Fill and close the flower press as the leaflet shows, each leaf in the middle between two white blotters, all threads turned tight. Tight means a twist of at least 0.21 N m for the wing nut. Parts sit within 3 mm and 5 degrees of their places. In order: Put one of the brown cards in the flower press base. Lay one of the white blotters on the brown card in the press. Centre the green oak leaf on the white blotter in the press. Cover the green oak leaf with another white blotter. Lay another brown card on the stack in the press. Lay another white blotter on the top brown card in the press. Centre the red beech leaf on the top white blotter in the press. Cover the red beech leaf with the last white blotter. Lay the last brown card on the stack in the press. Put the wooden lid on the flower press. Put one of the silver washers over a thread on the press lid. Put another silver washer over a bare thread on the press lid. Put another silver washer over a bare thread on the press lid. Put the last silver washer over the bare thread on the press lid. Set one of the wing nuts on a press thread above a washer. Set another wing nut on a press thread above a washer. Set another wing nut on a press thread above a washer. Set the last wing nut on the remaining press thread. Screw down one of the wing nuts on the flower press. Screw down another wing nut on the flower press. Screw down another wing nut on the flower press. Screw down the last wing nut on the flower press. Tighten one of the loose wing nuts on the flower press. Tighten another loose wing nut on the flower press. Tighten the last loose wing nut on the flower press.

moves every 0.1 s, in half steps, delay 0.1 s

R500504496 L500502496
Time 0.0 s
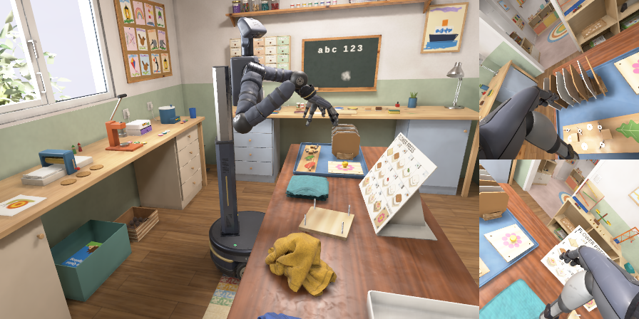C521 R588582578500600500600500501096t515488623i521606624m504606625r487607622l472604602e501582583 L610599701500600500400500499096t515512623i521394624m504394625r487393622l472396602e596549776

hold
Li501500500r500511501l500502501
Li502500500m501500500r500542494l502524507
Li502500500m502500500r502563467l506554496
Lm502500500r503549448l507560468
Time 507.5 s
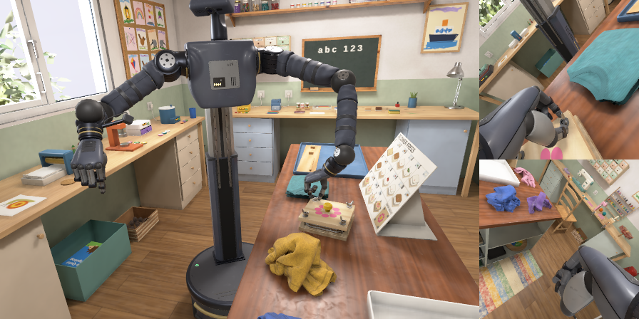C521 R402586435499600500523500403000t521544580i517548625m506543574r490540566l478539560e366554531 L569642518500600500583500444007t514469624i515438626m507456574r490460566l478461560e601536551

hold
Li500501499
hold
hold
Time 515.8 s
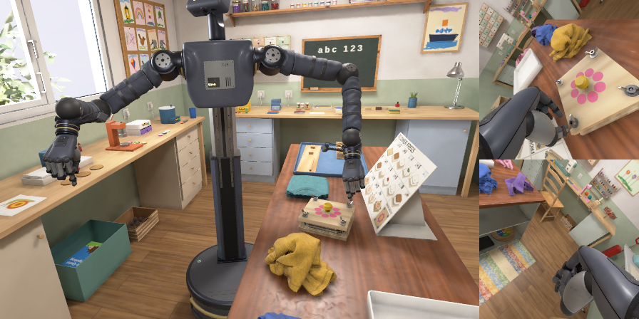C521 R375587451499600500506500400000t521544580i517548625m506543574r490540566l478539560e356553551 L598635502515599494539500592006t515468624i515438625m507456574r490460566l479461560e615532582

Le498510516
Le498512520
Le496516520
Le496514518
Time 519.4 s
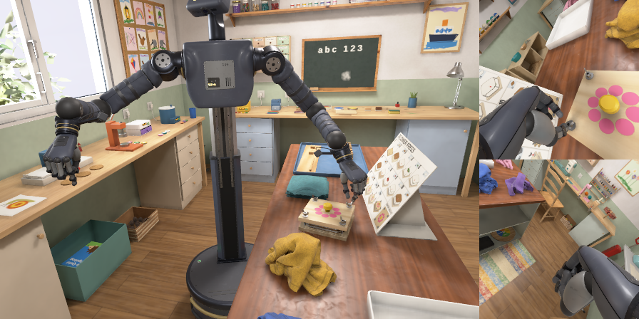C521 R375586451499600500506500400000t521544580i517548625m506543574r490540566l478539560e356553551 L598635501502600500452501588004t515466624i515438625m506456574r490460566l479461559e585578602

L502506504487392511500t500499500i500502500m500501500r500500501l499500500e382568452
L498504504485390507500t499504501i499499501m500500501l500500501
L496504502486390503500e405536424
L494506499490392501500l501500500e444518416
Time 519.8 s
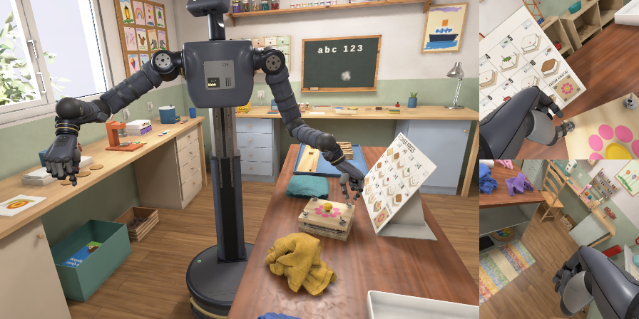C521 R375587451499600500506500400000t521544580i517548625m506543574r490540566l478539560e356554551 L599635502497599488404500526004t515466624i515439625m506457574r490460566l478461560e560592594

L494506497494392499500t500501500e479502409
L496506498496390500500e490492397
L498504496500390500500
L496512496504410500500
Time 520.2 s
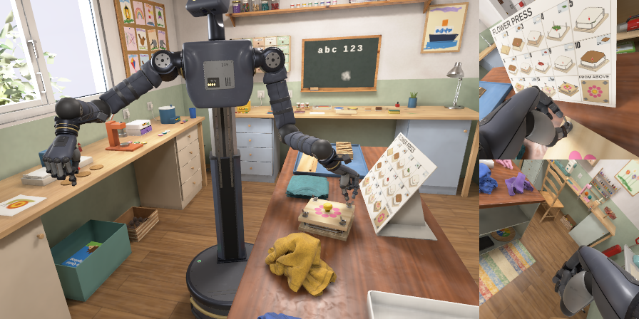C521 R374587451500600500506500400000t521544580i517548625m506543574r490540566l478539560e356553551 L599635502510598483414499449007t515469624i515438626m506456575r490460566l479461560e552594576

L492532495504452502500
L496540498502506502500e506500505
L502526502500562500500e525514573
L506508503500598500500
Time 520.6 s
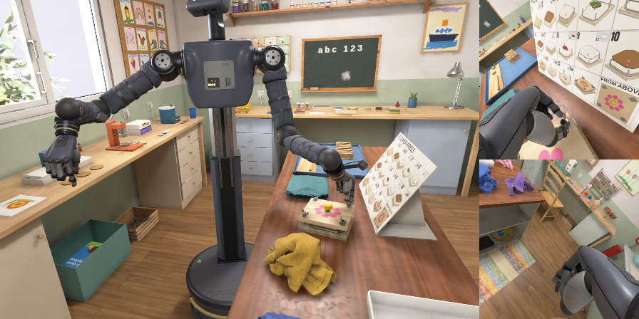C521 R374587450500600500506500400000t521544580i517548625m506543574r490540566l478539560e356553551 L598640502514598489438500422007t515469624i515437626m506456575r490460566l479461560e549592563

L504502500502610502500
L504504496506610503500i500501499
L505504494510610503500t499499500
L503502494512610501500
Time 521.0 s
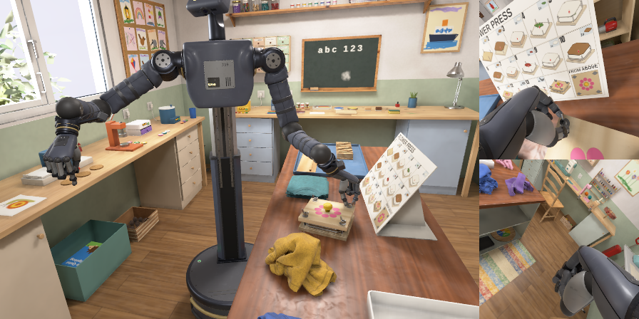C521 R375586451500600500506500400000t521544580i517548625m506543574r490540566l478539560e356553551 L599641502503599484401501485008t516470625i515437626m506456575r490460566l479461560e559593586

L501502494514608497500
L501502494515608491500e610432543
L499502494513608489500
L497502494511608487500t499499499i500501500
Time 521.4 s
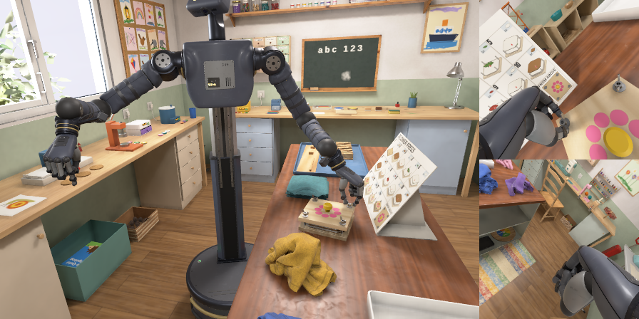C521 R375587451500600500506500400000t521544580i517548625m506543574r490540566l478539560e356554551 L599641502498600496421501561008t515469625i515437625m506456575r490460566l479461560e580582599

L496502496510608485500
L496502500506602484500
L498502500501594486500t500499500
L498502502499584490500i500502500
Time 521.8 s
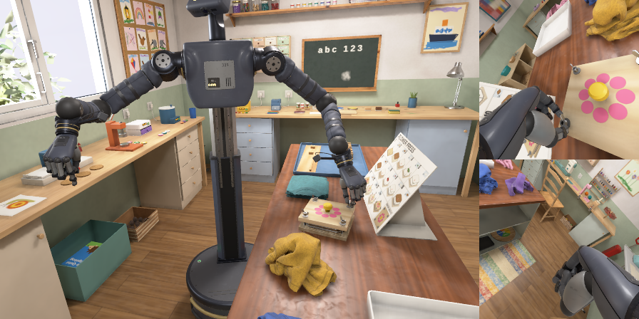C521 R375586451499600500506500400000t521544580i517548625m506543574r490540566l478539560e356554551 L598641501510600501487500599007t515469624i515437625m506456575r490460566l479461560e601562598

L502502502499564494500t501495499i501506499m500500498r500500498l500500499
L504502500498544496500t501494498i501507498m500500497r500500497l500500497
L504502500498536498500t500495499m500500497r500500497
L504500500498532498500t499497499i500502499m500500497r500500497l501500497
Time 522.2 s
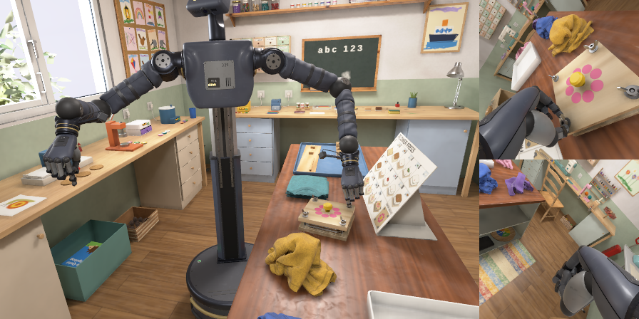C521 R375587451499600500506500400000t521544580i517548625m506543574r490540566l478539560e356554551 L598641501515599495536500593005t516468624i516440625m507456573r490460565l479461558e611546588

L504500500498530498500i500501500m500500497l500499498
L500502500500530500500t498498500r500499498
L498502500500540500500t498499500r500499499e488530515
L500504500498554500500t498500500i500501500r500499500l500500501
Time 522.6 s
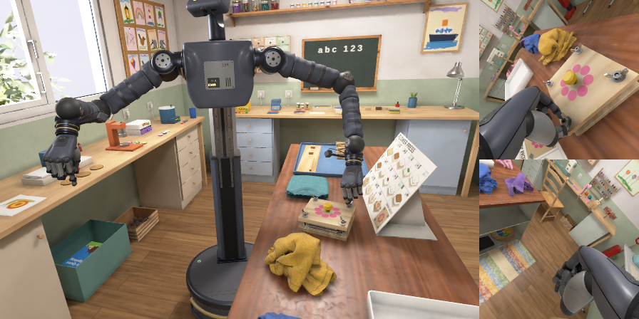C521 R375587451499600500506500400000t521544580i517548625m506543574r490540566l478539560e356554551 L598641502515598490556500583004t517467624i516441625m507456570r490460562l479460555e612542584

L502504502498546500500i500499500m500500501r500500501
L500502500498524500500t498500500r500500502
Lm500500502l501501501
Lt498500500l501501501
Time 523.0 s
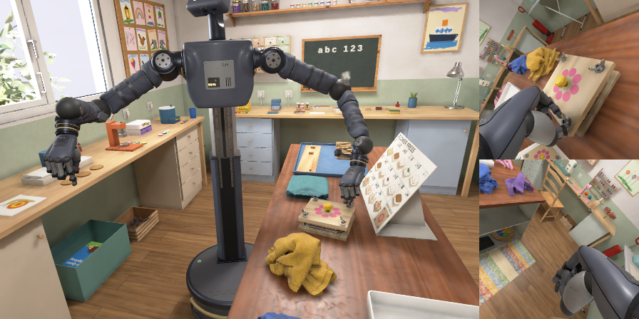C521 R375587451499600500506500400000t521544580i517548625m506543574r490540566l478539560e356553551 L598641502512598485577500564005t517467624i516440625m507456570r490459562l478460556e610549586

Lt498500500i500499500r500500501l500500501
Lm500500501l500500501
Lr500500501
hold
Lm500500501
Ll500500501
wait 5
L502502498502478500500
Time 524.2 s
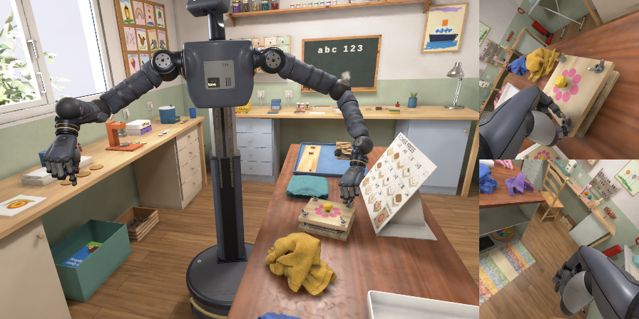C521 R375587451499600500506500400000t521544580i517548625m506543574r490540566l478539560e356553551 L598641502512598485577500564006t517468624i516439625m507456573r490459564l478461559e610549586

L500504498502456500500
L500502498502450502500t499501500i500499500r500501501
L500498500500458502500t499502500i499497500m499500501
L500496500500466502500r500500501l501500501
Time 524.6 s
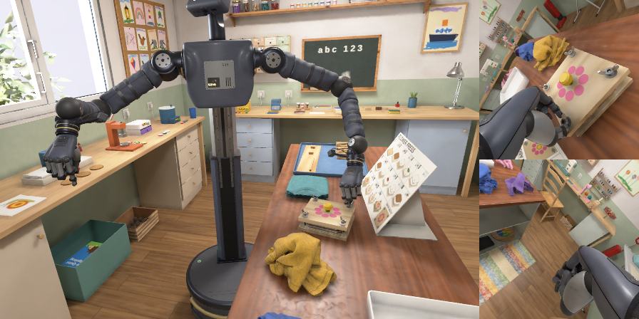C521 R375587451499600500506500400000t521544580i517548625m506543574r490540566l478539560e356553551 L598641502515598490559499581006t515468624i516439625m507456573r490459565l478461559e611544586

L498498500502470504500e503492508
L500498498502468504500t500501500
L500496498502458504500
L502492496501444506500
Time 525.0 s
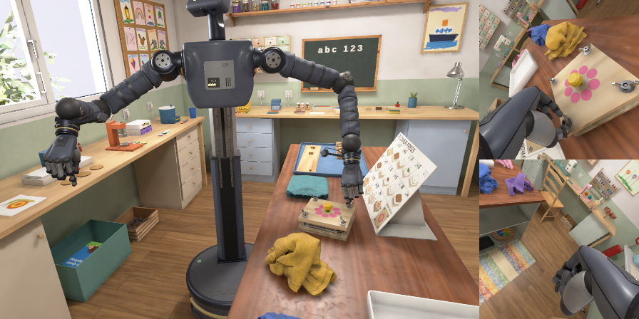C521 R375587450499600500506500400000t521544580i517548625m506543574r490540566l478539560e356554551 L597640502515599494539500592009t515470624i515437625m506456574r490460566l479461560e612543587

L504488496501428508500t500499500e464568555
L506484497499408514500t501494499i501504499m500501499l500500499e444592557
L510484499496392516500t500499500i500499500m500501500l499500500e425606547
L510492503494386518500t500495499i500504499m500500499l500500499e409610525
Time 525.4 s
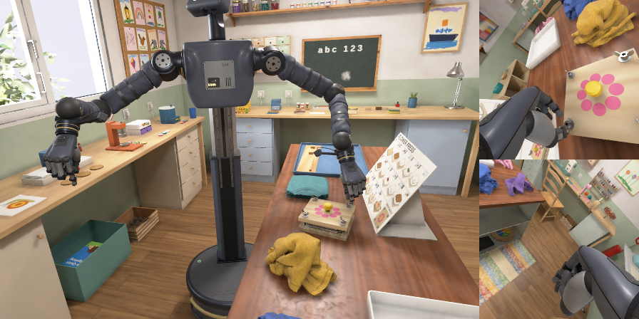C521 R375586451499600500506500400000t521544580i517548625m506543574r490540566l478539560e356554551 L597637501508600501488500599007t515469624i515438625m506456574r490460566l479461560e605557597

L506500503490386517500t500501500i499497501m500500501l500500501e399608504
L502506502486386515500t500496499i500503500m500500499r500500499l500500499
L500506502483386510500t500503501i500498501m501500500r499500500l501500500e391588465
L498504502483386504500m500500501l501500500
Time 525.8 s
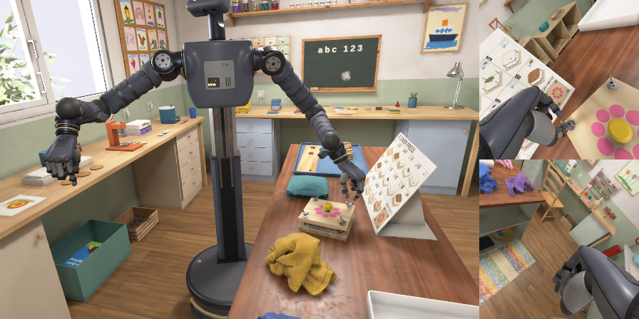C521 R375587451499600500506500400000t521544580i517548625m506543574r490540566l478539560e356554551 L599635502496600495418500557004t515466624i515438625m506456574r490460566l479461559e584579600

L496504500488386501500t500503501m500500501r500500501l500500501
L492504499490384499500e405542402
L490504497494384499500e419524388
L493504493498386500500e430506373
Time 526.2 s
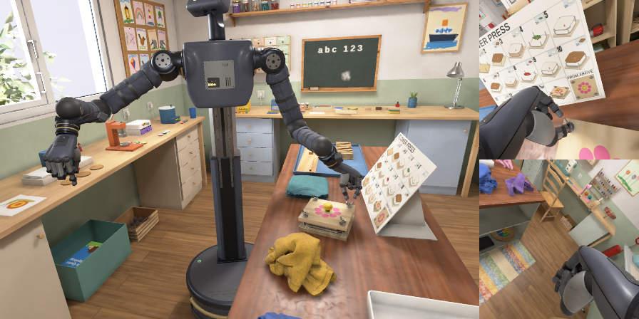C521 R375586451499600500506500400000t521544580i517548625m506543574r490540566l478539560e356553551 L599635503504598483403500476007t515469624i516437625m506456574r490460566l479461560e562592585

L493510491502400500500e449490381
L495528493502442500500
L498540496502494500500
L502530500500554500500
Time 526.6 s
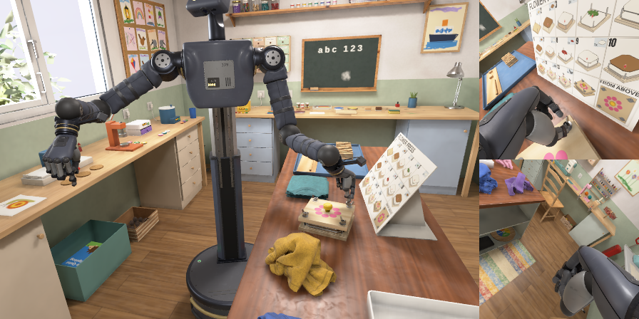C521 R374587450499600500506500400000t521544580i517548625m506543574r490540566l478539560e356553551 L598638502515598488439500421007t515469624i516437625m506456574r490460566l478461560e551592564

L504510500500598500500
L504502500504616502500i500501500e568498623
L504502498508618503500
L502502496512618503500e599460596
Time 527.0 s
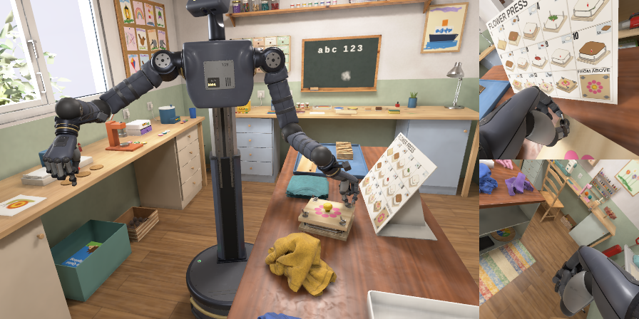C521 R374587451500600500506500400000t521544580i517548625m506543574r490540566l478539560e356554551 L599641502507598484406501467008t516470625i516437626m506456574r490460566l478461560e559593582

L501502494514618499500t498499500
L499502494517618496500t497499499e613426555
L497502494517618492500t497498499i499501500
L494502495515618487500
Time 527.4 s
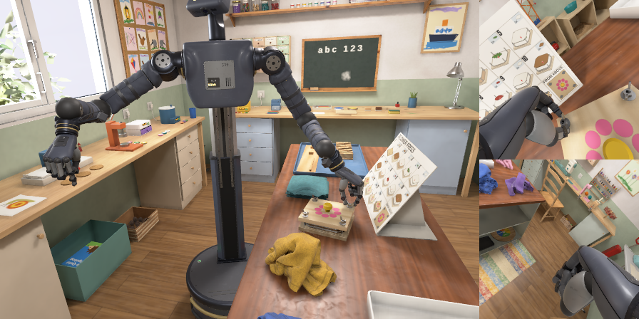C521 R375586451500600500506500400000t521544580i517548625m506543574r490540566l478539560e356553551 L599641502498600494413501549008t516470625i516437626m506456574r490460566l478461560e580582597

L494502497512618485500e609390497
L494502497508618483500
L494502499504610484500i500502499
L498500502499588490500
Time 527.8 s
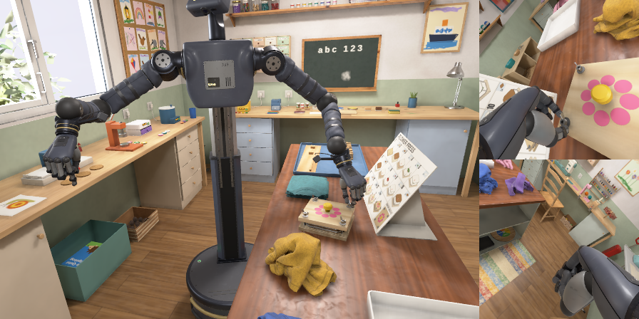C521 R375587451499600500506500400000t521544580i517548625m506543574r490540566l478539560e356553551 L598641501511599501490500600007t515469624i515437626m506456574r490460566l478461560e606556594

L498500502499568494500
L498500502498552496500
L502500502498540498500
L502500502498530498500
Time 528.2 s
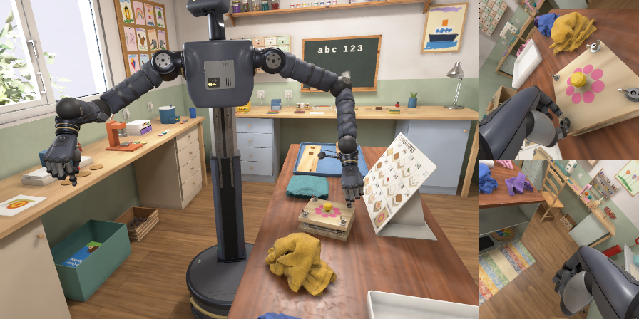C521 R375587451499600500506500400000t521544580i517548625m506543574r490540566l478539560e356553551 L597641501515599495533499594007t514469624i515438625m506456574r490460566l478461560e611544587

L504500502498526498500
L504502502500524498500
L502502500500524500500t499499500
L498504500500536500500
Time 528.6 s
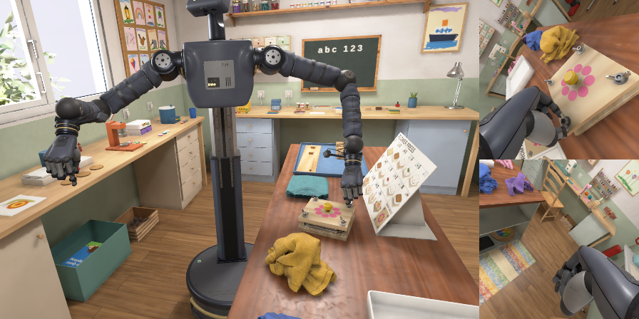C521 R375587451499600500506500400000t521544580i517548625m506543574r490540566l478539560e356553551 L598641502516598491551499586006t515468624i515438625m506456574r490460566l478461560e613539582

L500502500498550500500
L500502500496548500500
L500502500498528500500
L500502498500502500500t498501500i499498500
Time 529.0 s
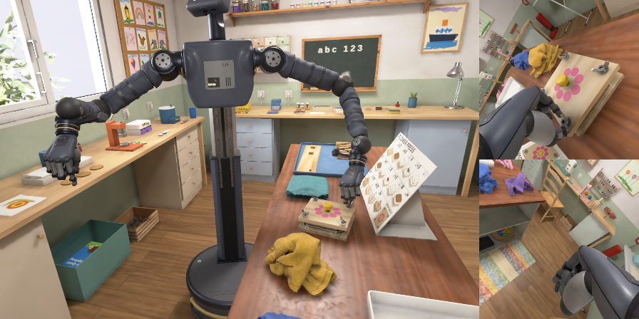C521 R375586451499600500506500400000t521544580i517548625m506543574r490540566l478539560e356553551 L598641502513598486575500567007t515469624i515438625m506456574r490460566l478461560e611545584

L500502498502474500500
L500504498502454500500
L502502498502454500500t499501500i500499500
L502498498500466502500t501501500
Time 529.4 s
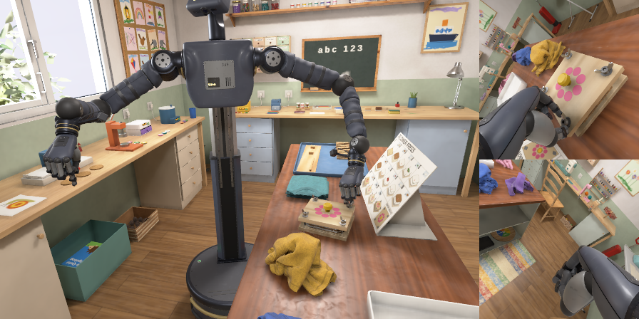C521 R375587451499600500506500400000t521544580i517548625m506543574r490540566l478539560e356553551 L598641502515598489564499577008t514470624i515437625m506456574r490460566l478461560e612543583

L502498498500474502500
L500500500500478502500
L498498500500478502500
L500498500502476502500
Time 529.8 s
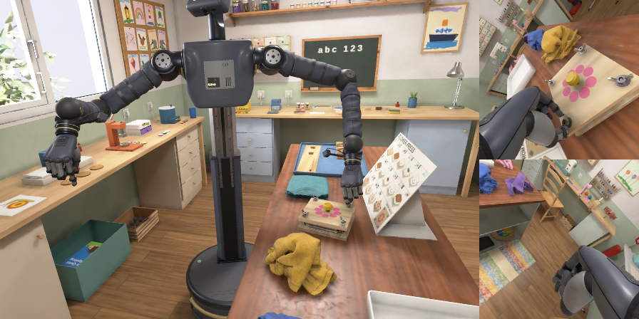C521 R375587451499600500506500400000t521544580i517548625m506543574r490540566l478539560e356553551 L598640501516598492547500588009t514471625i515437625m506456574r490460566l478461560e613538581

L502498498502470504500
L502496498501460506500t501497500i500501500
L502492498501442508500t501493499i501505499m500500498r500500499l500500499
L504488496501428508500t500498500i500501500m500500499r500501500e480548540
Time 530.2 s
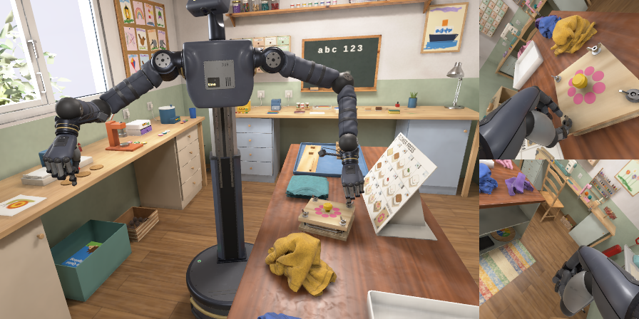C521 R375587451499600500506500400000t521544580i517548625m506543574r490540566l478539560e356553551 L597639502514599496526500597009t515470624i515437625m506456574r490460566l478461560e612543587

L506488497499412512500t500501500m500500501r500501500l501500500
L506488497496400516500m500500501r500500501
L506492501492392517500r500499500
L504498502488390515500
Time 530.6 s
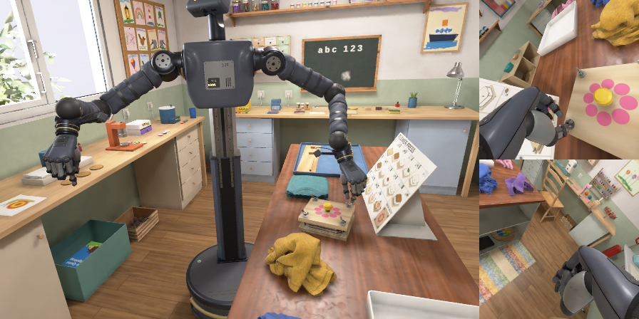C521 R375587451499600500506500400000t521544580i517548625m506543574r490540566l478539560e356554551 L598636501504600502465500594006t515468624i516438625m506456574r490460566l479461559e605556596

L502504502487390513500e420594496
L500504502485392511500
L498506502485392507500
L494506501486390503500e405574440
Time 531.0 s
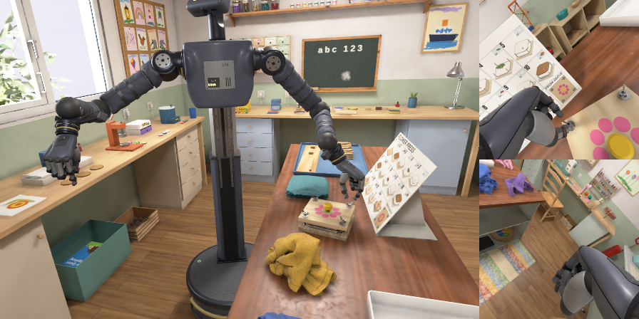C521 R375586451499600500506500400000t521544580i517548625m506543574r490540566l478539560e356553551 L599635502496599491408500539007t515469624i516438625m506456574r490460566l479461560e589576596

L492504497490390499500
L492504495494390497500
L493504493498390500500e421526388
L493506491500394500500e437506383
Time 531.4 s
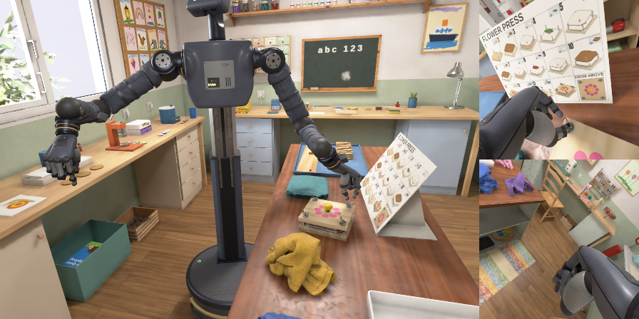C521 R375587451499600500506500400000t521544580i517548625m506543574r490540566l478539560e356554551 L599635503507598483409500460007t515469624i516438625m506456574r490460566l479461560e569589582

L493520491502428500500
L495538493502470500500
L498534498
hold
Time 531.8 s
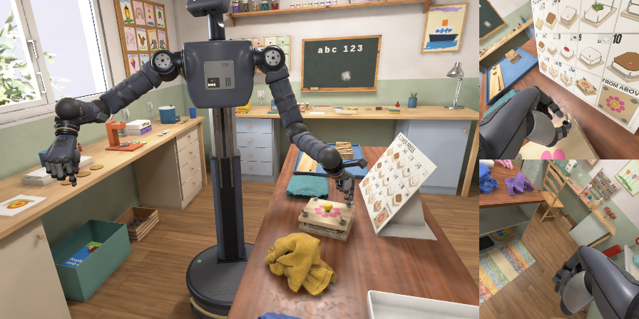C521 R375587450499600500506500400000t521544580i517548625m506543574r490540566l478539560e356554551 L598640502515598490442500418007t515469624i516438625m506456574r490460566l479461560e559590565

L500504498
hold
hold
hold
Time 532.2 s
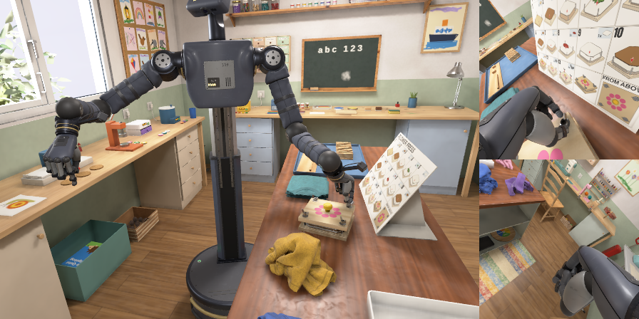C521 R375587451499600500506500400000t521544580i517548625m506543574r490540566l478539560e356554551 L598641502515598489442500419007t515469624i516438625m506456574r490460566l479461560e559590565

hold
L504502498
hold
hold
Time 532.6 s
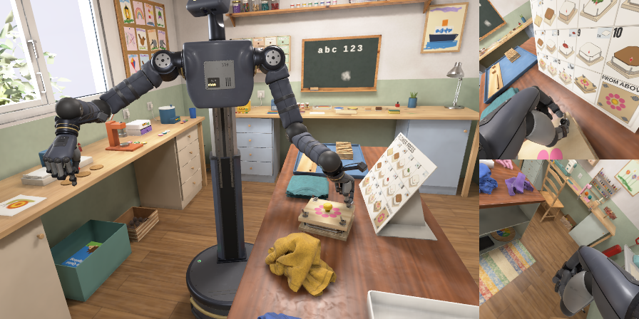C521 R375587451499600500506500400000t521544580i517548625m506543574r490540566l478539560e356554551 L598641502515598489442500419007t515469624i516438625m506456574r490460566l479461560e559590564

hold
hold
Le488502497
hold
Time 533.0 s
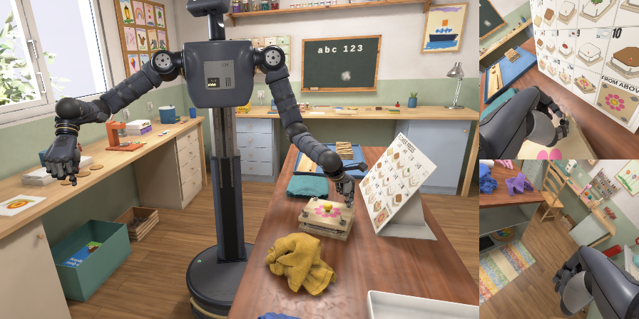C521 R375587451499600500506500400000t521544580i517548625m506543574r490540566l478539560e356554551 L599641502515598489442500419007t515469624i516438625m506456574r490460566l479461560e559590564

L500504500
hold
hold
L504504500500548502500
L506504503500598502500
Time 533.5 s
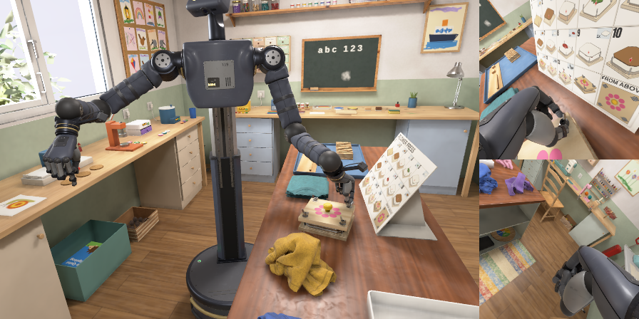C521 R375587451499600500506500400000t521544580i517548625m506543574r490540566l478539560e356553551 L598641502515598489442500419007t515469624i516438625m506456574r490460566l479461560e557590564

L506504505502620500500
L506502501506620503500
L504502498512620501500e600450590
L505502494514620499500t498499500
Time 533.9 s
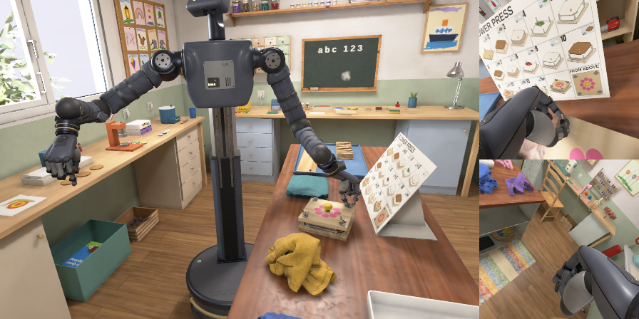C521 R375586451500600500506500400000t521544580i517548625m506543574r490540566l478539560e356553551 L599641502503599484401500484008t516469625i515437625m506456574r490460566l479461560e570589586

L503502494517618496500
L498502496517618492500e604408526
L498502498515618487500t498499499i500501500
L498502498512618483500t498499499
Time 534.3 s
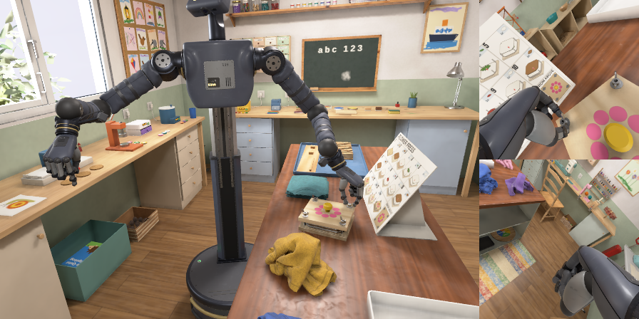C521 R375587451500600500506500400000t521544580i517548625m506543574r490540566l478539560e356554551 L598641502498600498424500566008t516469625i515437625m506456574r490460566l479461560e591573597

L496504498508616483500i500502500
L496504500504612484500
L500502502499590488500i500503500
L504500502499566492500t500500501
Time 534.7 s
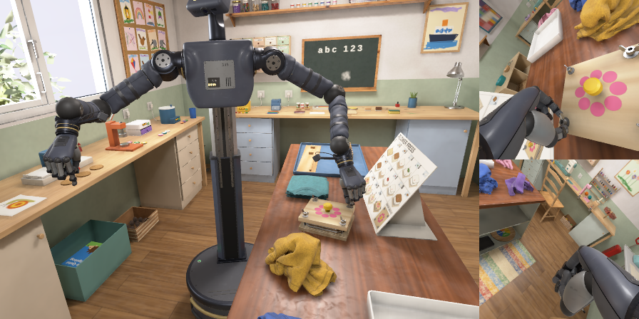C521 R375586451499600500506500400000t521544580i517548625m506543574r490540566l478539560e356553551 L597642502512599501500499600007t514468624i515437626m506456574r490460566l479461560e608552592

L504502502498552496500t501500501
L504502500498540498500
L504502500498528498500
L504502502500522498500i500501499e506476480
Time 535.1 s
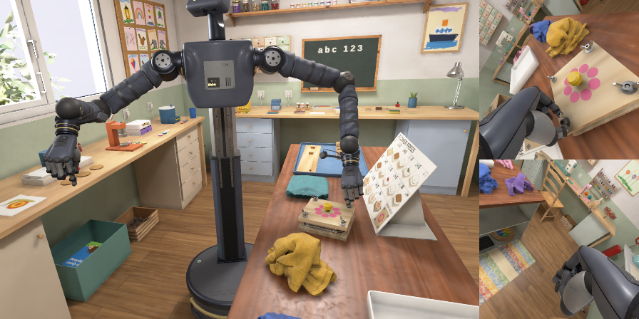C521 R375587451499600500506500400000t521544580i517548625m506543574r490540566l478539560e356553551 L598641502516599493540500592007t516469625i515438626m506456574r490460566l479461560e613540582

L504502502500520498500
L502502502500518500500t498500499
L500502500500522500500
L500504500500534500500
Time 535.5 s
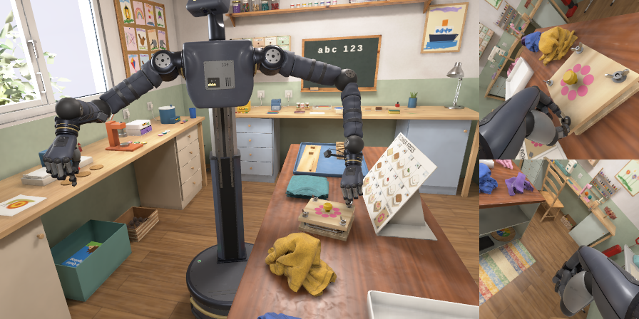C521 R375587451499600500506500400000t521544580i517548625m506543574r490540566l478539560e356554551 L598641502516598491553499585007t516469625i515438625m506456574r490460566l479461560e613538581

L500504502498544500500t497500499
L500502502498544500500t497499500
L500502500498528500500
L500502500500506500500t499501500i500498499
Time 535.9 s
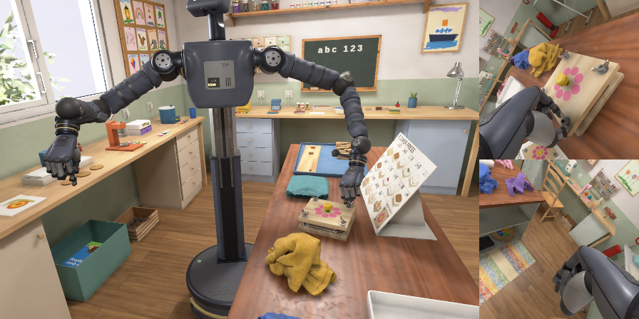C521 R375587451499600500506500400000t521544580i517548625m506543574r490540566l478539560e356554551 L598641502513598486574500567007t515469624i515438625m506456574r490460566l479461560e612544583

L500502498500480500500
L500502498500462500500e511470495
L502502498502454500500i500498501
L502502498502464500500t501500500i500499501
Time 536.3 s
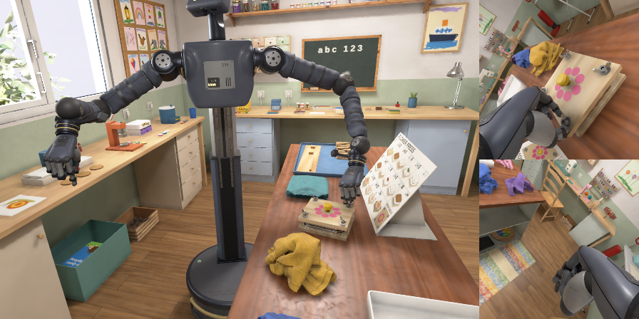C521 R375586451499600500506500400000t521544580i517548625m506543574r490540566l478539560e356553551 L598641502514598487567500574009t514470624i515437624m506456574r490460566l479461560e612542583

L500500498500478502500
L502500500500484502500
L504500500500484500500
L500500500500482502500
